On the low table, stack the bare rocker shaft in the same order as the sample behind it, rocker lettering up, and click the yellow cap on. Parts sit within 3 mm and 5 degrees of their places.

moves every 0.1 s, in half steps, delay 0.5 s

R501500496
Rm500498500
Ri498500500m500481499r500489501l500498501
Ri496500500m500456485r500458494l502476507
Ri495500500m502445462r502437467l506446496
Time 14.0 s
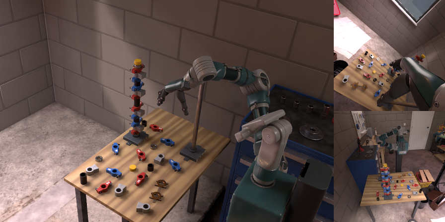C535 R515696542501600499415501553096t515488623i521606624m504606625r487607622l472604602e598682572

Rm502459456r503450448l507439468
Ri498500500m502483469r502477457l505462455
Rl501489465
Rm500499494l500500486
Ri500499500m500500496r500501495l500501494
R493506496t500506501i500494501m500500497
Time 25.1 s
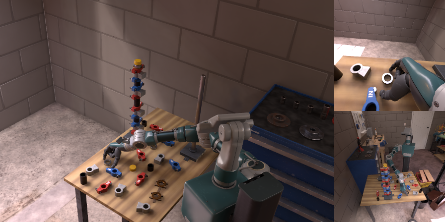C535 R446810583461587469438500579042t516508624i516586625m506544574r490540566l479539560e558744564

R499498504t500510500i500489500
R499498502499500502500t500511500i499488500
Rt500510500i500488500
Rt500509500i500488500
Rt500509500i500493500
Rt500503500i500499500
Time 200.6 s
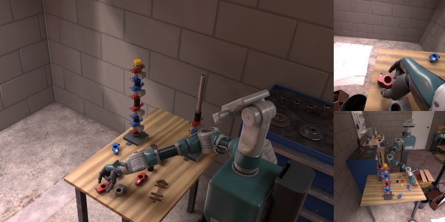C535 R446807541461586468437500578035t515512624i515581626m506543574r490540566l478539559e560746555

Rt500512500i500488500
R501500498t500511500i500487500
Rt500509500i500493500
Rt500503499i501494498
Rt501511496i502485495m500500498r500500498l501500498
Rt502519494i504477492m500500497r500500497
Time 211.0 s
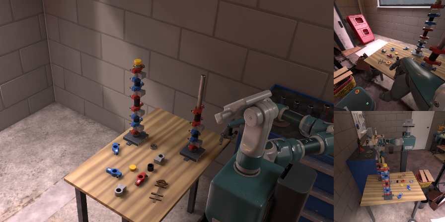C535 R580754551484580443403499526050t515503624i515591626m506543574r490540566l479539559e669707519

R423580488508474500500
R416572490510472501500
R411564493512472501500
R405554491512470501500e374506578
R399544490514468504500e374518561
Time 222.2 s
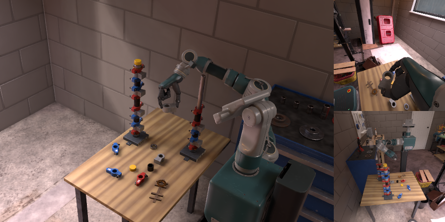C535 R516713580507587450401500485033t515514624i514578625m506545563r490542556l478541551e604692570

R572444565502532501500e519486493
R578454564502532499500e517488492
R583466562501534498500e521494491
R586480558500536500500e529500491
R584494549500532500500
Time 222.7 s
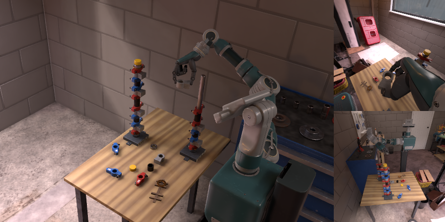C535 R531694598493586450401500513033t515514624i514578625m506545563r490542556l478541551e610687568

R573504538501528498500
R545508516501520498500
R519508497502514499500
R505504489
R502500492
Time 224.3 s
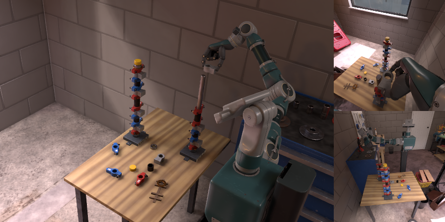C535 R558688617474587458415500553033t515514624i514578625m506545563r490542556l478541551e624690564

R478502467
R479506470
R485506477
R493504486
R498506493t501528494r500501499l500501500
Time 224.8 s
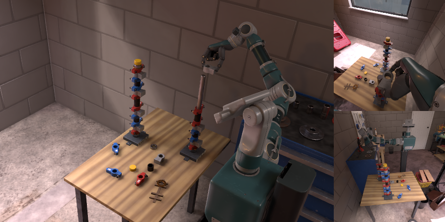C535 R557688614474587458415500553033t515514624i514578625m506545563r490542556l478541551e625691563

R499508496
R501512496
R501516496
R501532496
R501548496499502502500
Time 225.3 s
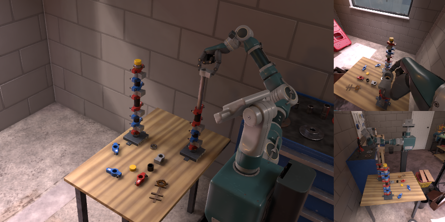C535 R553690610474587458415500553033t515514624i514578625m506545563r490542556l478541551e627693563

R501574496499504502500
R501592496500506500500
R501602496500506500500
R501602496502506501500
R501596496502506501500
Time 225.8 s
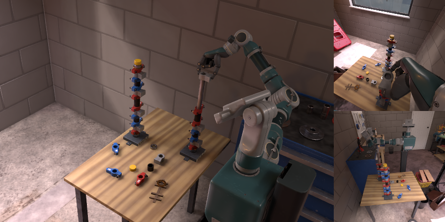C535 R553698610474587458415500553033t514514624i514578625m506545563r490543556l478542551e630697562

R501584496500504500500
R501562496500504500500
R501540496t504528494
R501524496
R501514496
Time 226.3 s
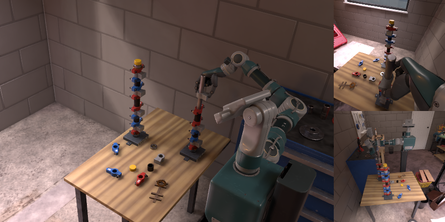C535 R553725610472587459418500557033t514514624i515578625m506545563r490543556l478542551e639706557

R501506498
hold
hold
R499500496t501523496i503477496
Rt500509499i501491499
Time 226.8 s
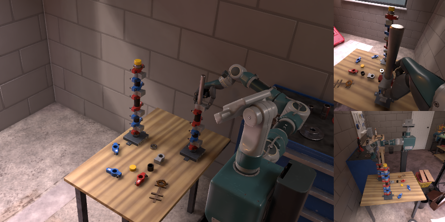C535 R553736610471587460419500559033t515514624i515578625m506545563r490543556l478542551e641707555

Rt500499500i500501500
R499498496t500499500
Rt500499500i500502500
R501496498t500498500i500502500
R507484506t500495500i500505500m500500501r500500501l500500501
R514466516t500490500i500510500m500499505r500498504l500498503
R519436524500496500500t499487500i500514500m500498507r500499504l501497504
R516410525500494500500t499486500i500514500m500499507r500498506l500499503
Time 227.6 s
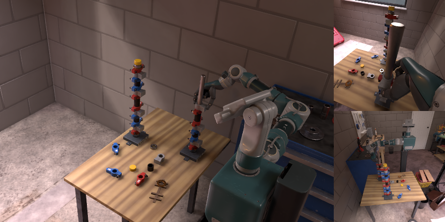C535 R553736610471587460419500559037t516511624i515581625m506545563r490543556l478542551e641707555

R504396516500494500500t500489499i501511499m500500506l500500502
R491392502500494500500r500500504l500500502
R476392487500494500500t500498500m500500503r500500502
R463400478500494500500i500501500r500500502l500500502
R443418466500494500500m500500501r500500502
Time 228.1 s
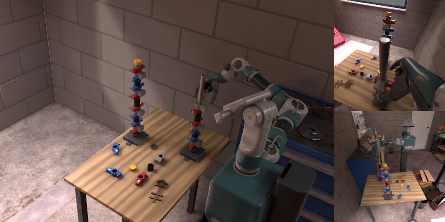C535 R557721615472587459418500557062t515494625i514598625m506543571r490541562l478540555e637704558

R425442457l500500502e466468510
R412478450499500502500r500500501l501499502
R409510447499502502500
R410536449500504500500
R413548452
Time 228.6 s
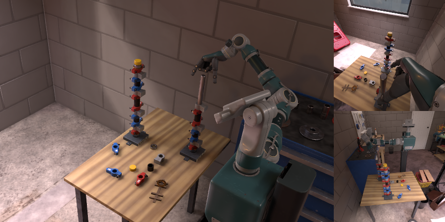C535 R549697612474587457415500553067t515491624i515602624m506543574r490540565l478540557e626696564

R417558453499502502500
R421566456499502502500
R426572459e481504507
R428574460e477504508
R431576463e473504509
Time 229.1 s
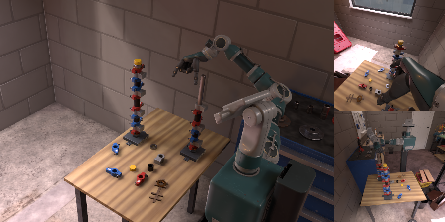C535 R522702598473587458416500554067t515491624i515602625m506543574r490540566l479539559e620694566

R431580465
R433580465
R437584466
R438584467500498500500
R438584467e445512510
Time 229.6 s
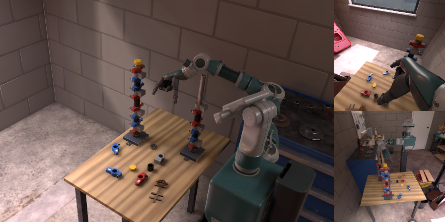C535 R504720589473586458416500554067t515491624i515602625m506543574r490540566l479539559e614695568

R438586469502498501500e440512509
R440588469502498501500e440522507
R441588472499496502500e439528504
R443588472
R445590473502498501500
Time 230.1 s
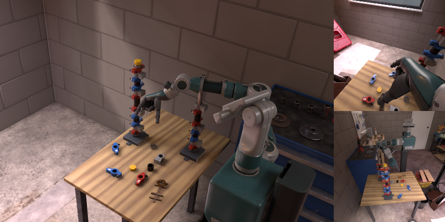C535 R485745580474586457415501553067t515491624i515602625m506543574r490540566l479539559e601698571

R446592471502496501500
R445592473
R447592473500498500500e434554484
R451594474502496501500e431560479
R456596478e436568475
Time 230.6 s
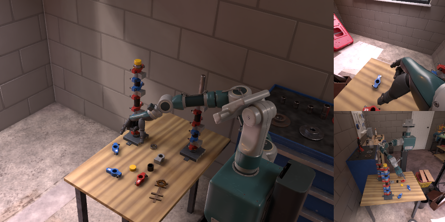C535 R471767574475586456414500550067t515491624i515602625m506543574r490540566l479539559e584705572

R467590483502498501500
R478578488
R489558493
R497540495
R501520498
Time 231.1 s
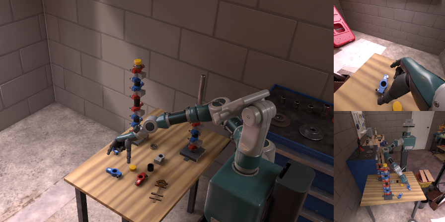C535 R456796567477586455412500547067t515491624i515602625m506543574r490540566l479539559e566720567

R501506498500500500500
hold
hold
R501500498t500504501i500494501
R500502500t500510501i500488501
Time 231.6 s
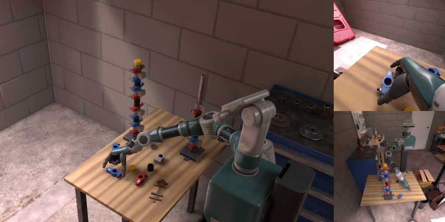C535 R454808566477586456411500546067t515491624i515602625m506543574r490540566l479539559e561732562

R500502500t500513500i500486500
Ri500489500
Rt500498500i500499500
Rt501506502i500492501m500500498r500500499l500500499
Rt501517502i501483501m500500497r500500497l500500497
Rt501524501i501478500m500500497l501500497
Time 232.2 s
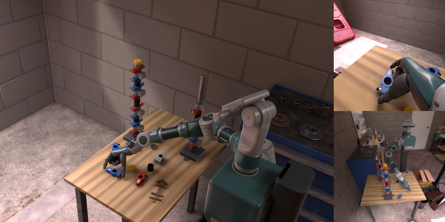C535 R454808567477586455411500546055t515498625i515593626m506543574r490540566l479539559e561733562

Rm500500497r500500497
R501496496t501523500i501478499m500500497r500500497l501501498
R503480497m500500497l500500498
R506456500500502500500m500500497r500500497l500500498
R518426503502506501500m500500497r500500497l500500498e526432528
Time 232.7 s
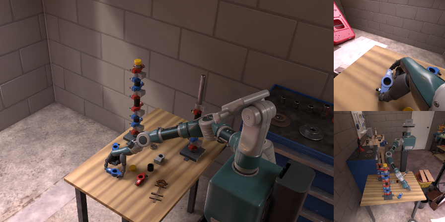C535 R454808567477586455411500546051t515500625i515589626m506543572r490540564l479539557e561733562

R534408503500508500500e541412534
R548402507500506500500m500500497r500501497l500501498e552414530
R558406509500504500500
R563408511
R568410510501502498500m500501498r499501499l500501499
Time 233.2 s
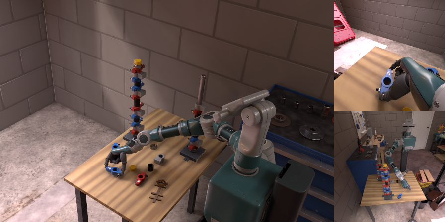C535 R455802567476586456412500547050t515501625i514589626m506543567r491540560l479539554e564725565

R567410512
R567410514500502500500e578466502
R569412514498504499500m500501500r500502499
R570412517498504499500
R570414519501506498500
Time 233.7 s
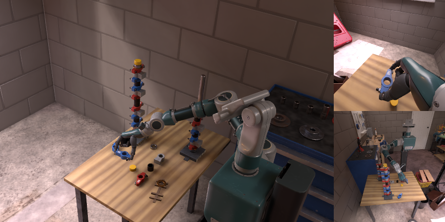C535 R471775571473587458415499552051t515501625i514589626m506544564r490541557l479541552e582705572

R570414519501508498500
R570414519500510500500
R569414521500510500500
R569414523501512498500
R568414524501514498500
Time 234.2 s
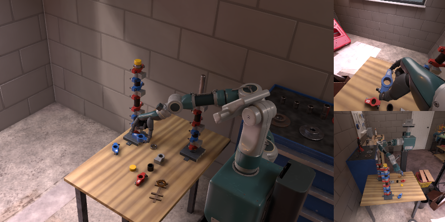C535 R487755575472586458417499555051t515501625i514589626m506545563r490543556l478541551e604698571

R568414524500516500500
R570414525498518499500
R571416527501518498500
R571416529501520498500
R571418529500520500500
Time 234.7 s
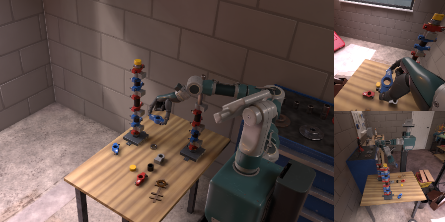C535 R507730583467587463424499565051t515501625i514589626m506545563r490543556l478541551e622698566

R571418529500520500500
R574422532501522498500
R576426535501522498500
R579430538500522500500
R582438543500522500500
